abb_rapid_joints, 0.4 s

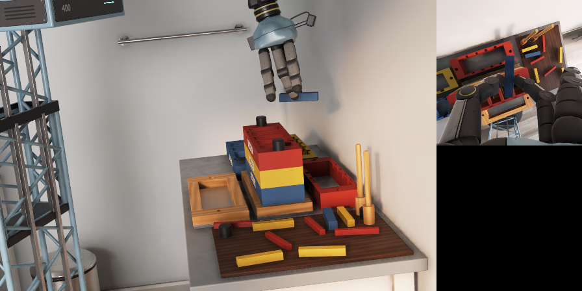R joints -23 46 -12 121 16 -2 85, 665 89 278, 29 -9 -95, 5 -99 11, 16, tips 0 -21 176, 30 113 167, 0 19 178, -30 115 166. Torso joints 819. Base. Camera 1042 -1423 537, -35 91 -24, 94 33 -9
MoveAbsJ [-22.8,46.1,-12.4,121.1,16.5,-1.8,85.1], vmax, fine, tool0;
g_MoveTo 16.2;
Set_thumb [0.0,-21.0,176.4];
Set_index [30.3,113.2,166.5];
Set_middle [0.0,18.5,178.2];
Set_ring [-30.3,114.5,165.5];
Set_torso [818.7];
Set_base [0.0,0.0,0.0];

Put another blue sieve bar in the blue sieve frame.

MoveAbsJ [-37.9,43.6,-14.6,128.1,21.1,-4.8,86.5], vmax, fine, tool0;
g_MoveTo 1.3;
Set_thumb [0.0,-19.5,175.4];
Set_index [30.3,118.7,161.6];
Set_middle [0.0,15.0,176.9];
Set_ring [-30.3,119.1,161.6];
Set_base [0.1,0.0,0.0];
